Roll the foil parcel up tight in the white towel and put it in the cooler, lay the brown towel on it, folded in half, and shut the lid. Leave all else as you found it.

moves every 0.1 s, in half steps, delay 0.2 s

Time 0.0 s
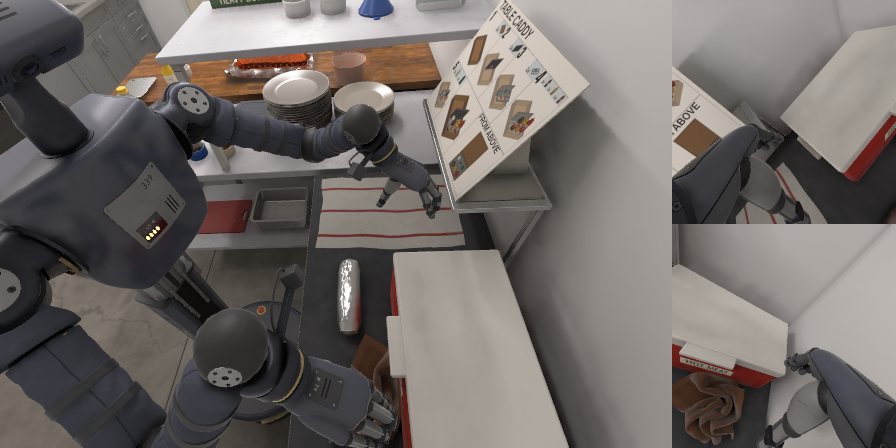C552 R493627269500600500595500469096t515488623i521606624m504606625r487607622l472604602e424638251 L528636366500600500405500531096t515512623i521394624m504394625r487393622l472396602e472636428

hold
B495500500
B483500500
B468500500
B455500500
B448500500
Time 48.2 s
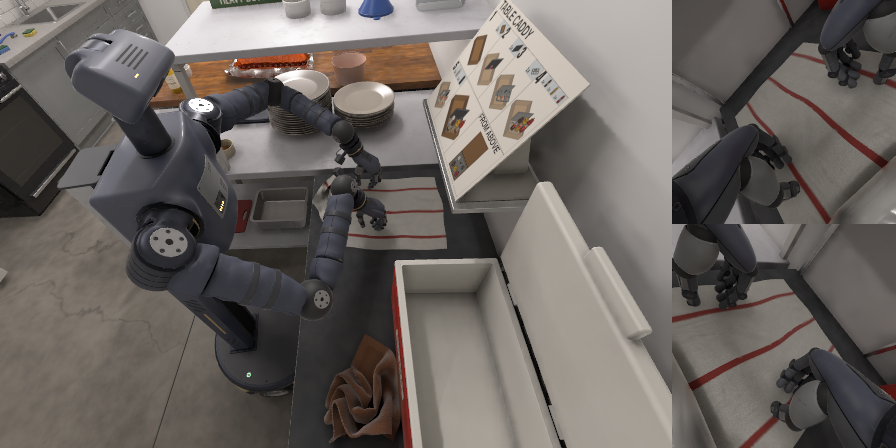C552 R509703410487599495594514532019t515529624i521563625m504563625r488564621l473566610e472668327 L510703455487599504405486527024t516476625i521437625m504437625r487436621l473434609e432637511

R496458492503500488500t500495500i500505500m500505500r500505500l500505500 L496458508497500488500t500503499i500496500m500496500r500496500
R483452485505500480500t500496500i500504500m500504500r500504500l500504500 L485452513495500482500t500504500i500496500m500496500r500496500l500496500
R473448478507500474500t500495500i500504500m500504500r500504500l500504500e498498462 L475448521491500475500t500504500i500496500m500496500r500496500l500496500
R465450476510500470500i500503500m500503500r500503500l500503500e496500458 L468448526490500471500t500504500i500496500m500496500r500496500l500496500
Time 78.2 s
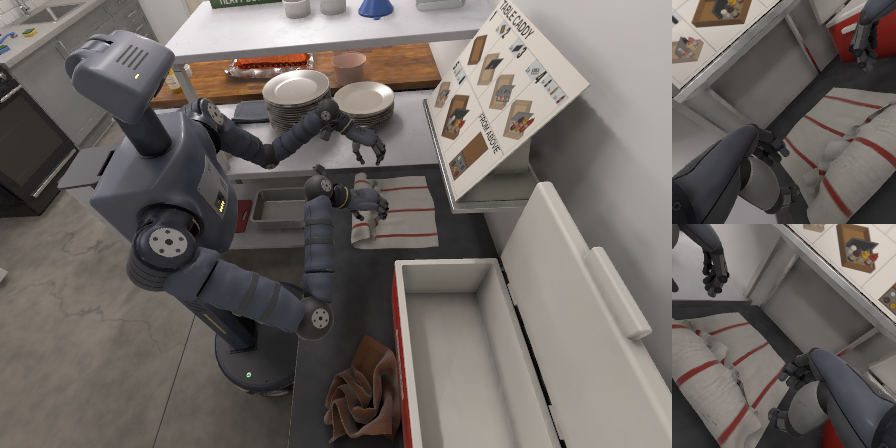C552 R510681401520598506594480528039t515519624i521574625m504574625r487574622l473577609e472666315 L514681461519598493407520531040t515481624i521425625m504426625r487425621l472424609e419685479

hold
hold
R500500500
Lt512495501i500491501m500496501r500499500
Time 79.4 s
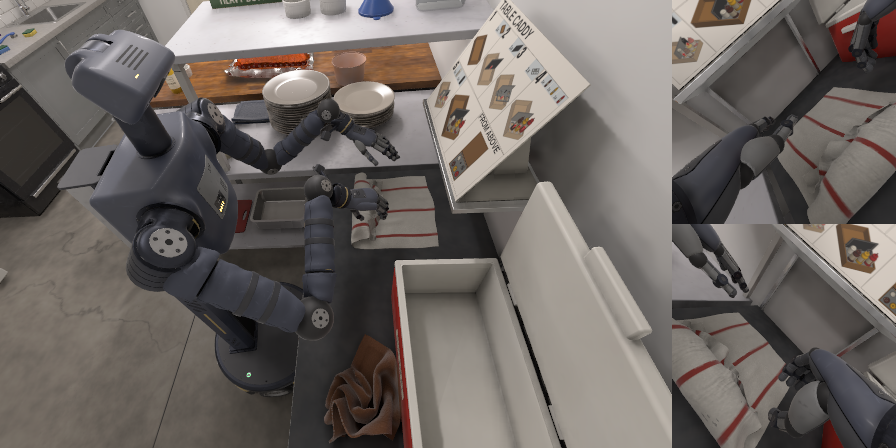C552 R510681401520598506594480528039t515519624i521574625m504574625r487574622l473577609e472666315 L514681461519598493407520531032t564404580i526361602m504353609r483364606l462384592e421687476

Rt512505501i501510501m500504501r500501500 Lt497499501
Rt538524495i502528498m500520503r499511501l499503500
Rt552545480i504551486m500546500r498535498l495515497
Rt541561463i505556475m500561487r497553489l491529491
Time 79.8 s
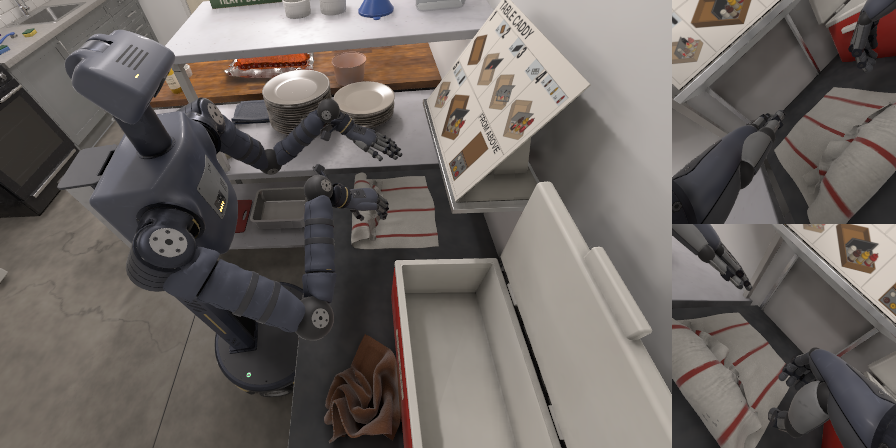C552 R510681401520598506594480528040t517520624i521576625m504575625r487575622l473577609e472666315 L514681461519598493407520531030t556397575i527357597m504347602r482356598l460377586e421687476

Rt507564454i503537478m500556476r496555477l490537481
Rt490545466i502517486m501530482r498532482l493528483
Rt487524481r499513490
Rt494507495i501505494m500507493r499507493l498507493
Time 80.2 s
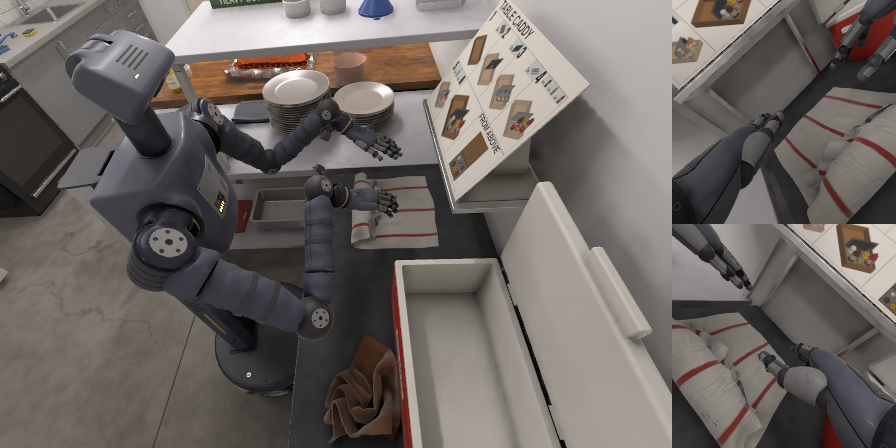C552 R510681401520598506594480528041t571580592i526636605m504637617r484627613l464604601e472666315 L514681461519598493407520531030t556396575i527356596m504347602r482355597l460377585e421687476

R498502500t495502500i500504496m500506494l499505495 L498500500
R492510504500500496500 L492508498500502496500
R485520509500500492500t499500500 L482520495498504492500
R473536515503500488500t499500500r500501499 L469536490495506488500
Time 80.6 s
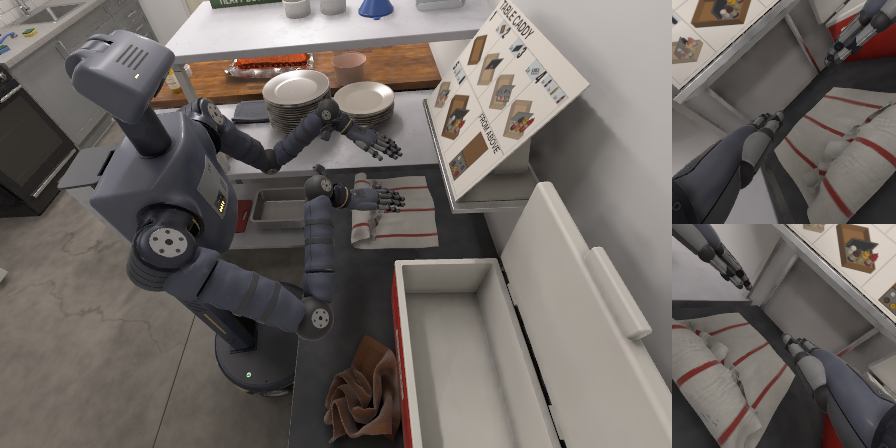C552 R510681401520598506594480528029t558603574i527642598m504652604r482643599l461621587e472667315 L514681461519598493407520531030t556396575i527356596m504347602r482355597l460377585e420687476

R461550520505500484500 L457550488493508484500
R453560523505500480500 L449560487491508481500
R451564525505500478500e464538504 L447564485491508479500e394524464
R451564525505498478500e466534506 L449564485491508479500
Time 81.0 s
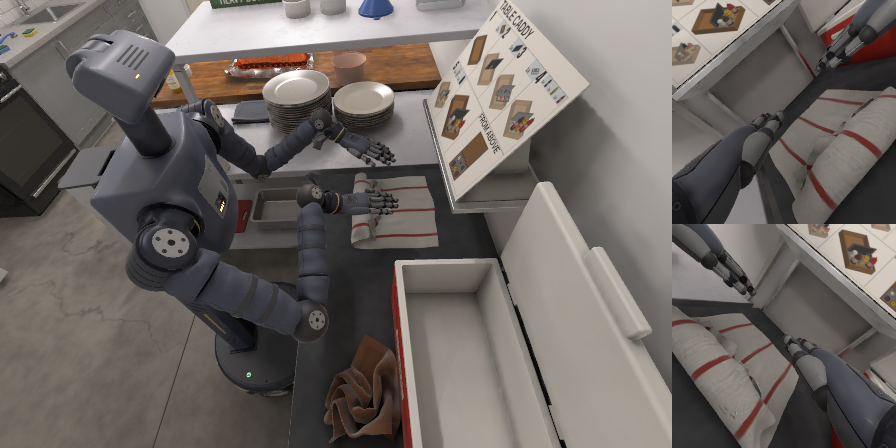C552 R505689404528596508592471527030t556604574i527644597m504653602r482645597l461623585e468672315 L508689459527596489411529534030t556396575i527356596m504347602r482355597l460377585e407691473

R455560523505498480500e465532508 L453560485491508481500
R465546520505500486500 L463546490495506486500
R477530513505500490500 L476530495496504492500
R490514505 L488516497498502496500
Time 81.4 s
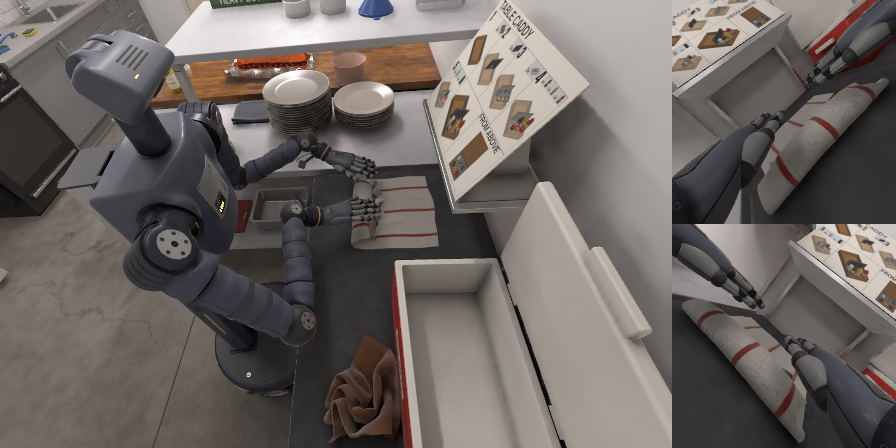C552 R494702409543590512586456526030t555604574i527644597m504653602r482645597l461623585e460680316 L497702455541589481419545537030t556396575i527356596m504347602r482355597l460377585e385695466

hold
hold
R500500500
R500502500 L500500500
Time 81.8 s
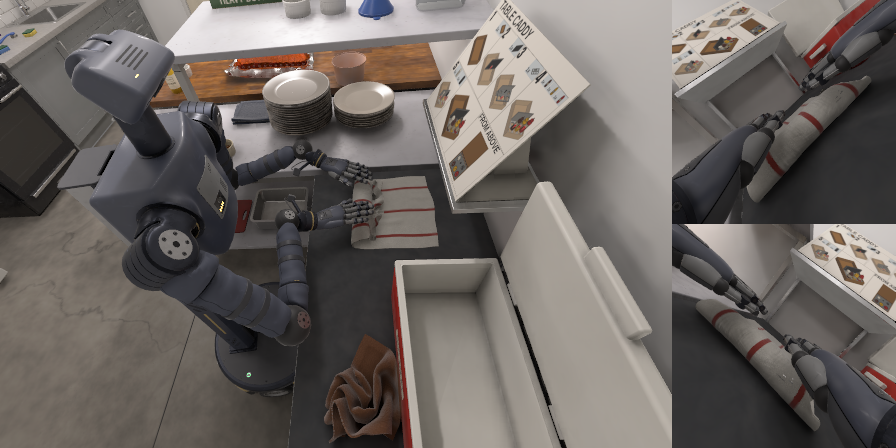C552 R491706411547587514584451525030t555604574i527644597m504653602r482645597l461623585e457682317 L494706454544587480421549538030t556396575i527356596m504347602r482355597l460377585e379695464

R500510500 L500510500
R500522500 L500522498
R500536500 L500534498
R500544500 L500544500498500502500
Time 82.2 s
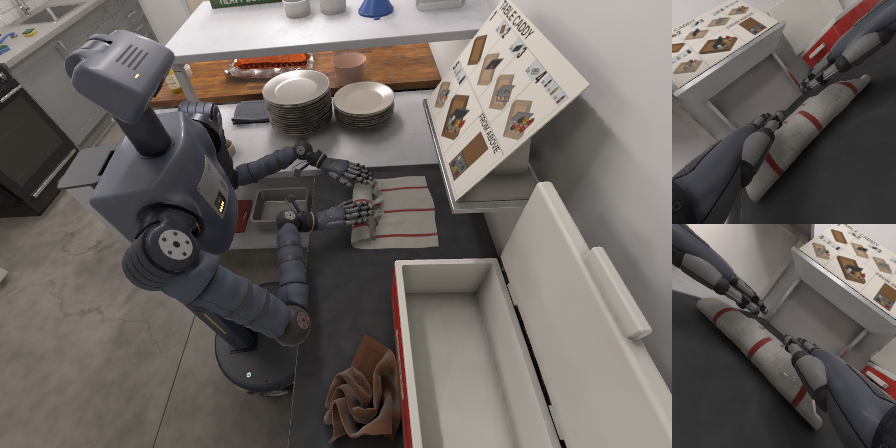C552 R491708411547587514584451525030t555604574i527644597m504653602r482645597l461623585e457683317 L494708454544587480421549538030t556396575i527356596m504347602r482355597l460377585e379695464

R500540500 L500542500
R500532500 L502536498
R502526500 L502530498i500503503
R504518498i501495506 L504520498i500506507
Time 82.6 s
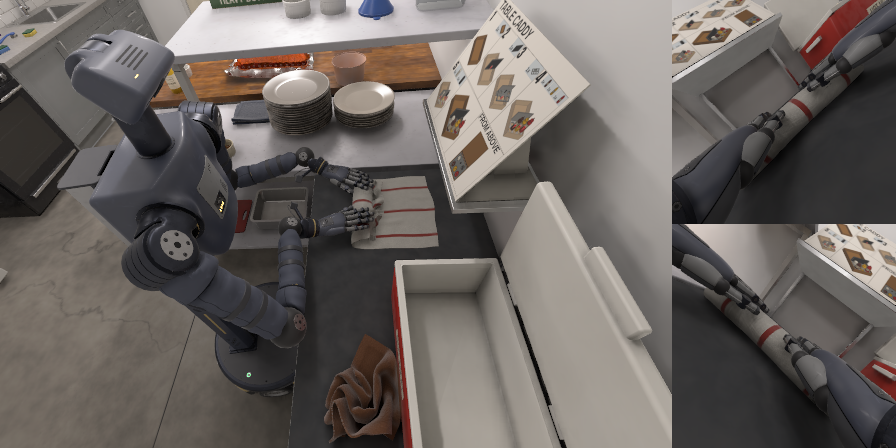C552 R492715411547587514584451525031t555604574i526647593m504653602r482645597l461623585e454684317 L494715454544587478421549537032t556396575i527353592m504347602r482355597l460377585e378695463

R516512497 L514514499i500508510
R528512498i501493508m500497503 L526512499m501503504
R536512496i501494507m500497503 L536514498i501508511m501504504
R542514494t501499502i501494507 L540516496i501508510
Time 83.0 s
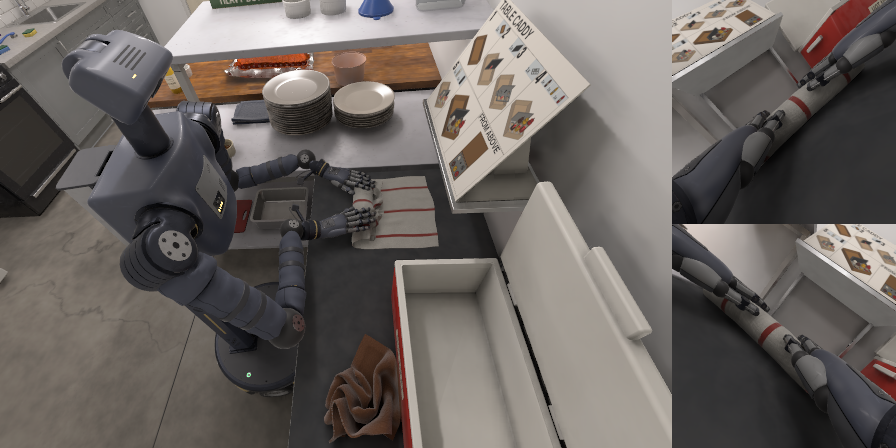C552 R494716411548586515583449524032t556604574i526648591m505654601r482645597l461623585e454685317 L496717454545586478422551537032t557396574i526352591m504345600r482355597l460377585e380695463

R548514495i501493508m500501500 L544518496i500509511m500501501
R550516495t499499503i500493508 L548518495m500499499
R550516495t498499504i500495506 L548520495i500508510
R552518493i500495506m500499500 L548522495t496501504m500499499
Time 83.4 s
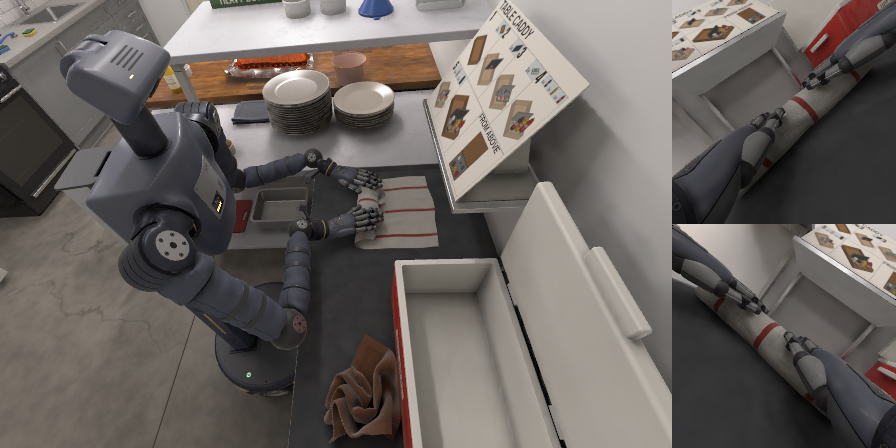C552 R501715411549586517582448524028t558605570i527643597m505654602r482645597l461623585e456683316 L504715453547585476423552537028t559395570i527356596m505348603r482355597l460377585e387696464

R554518493t497498507i500497503m500501498 L550524497t496501505
R556520495t498496508i500498502m500500499 L550526497t494501506i500504505
R556522495t497496510i500501500 L550528497t493501507i500503503
R552522493t497496511i500504497 L550528497t492502509i500503503
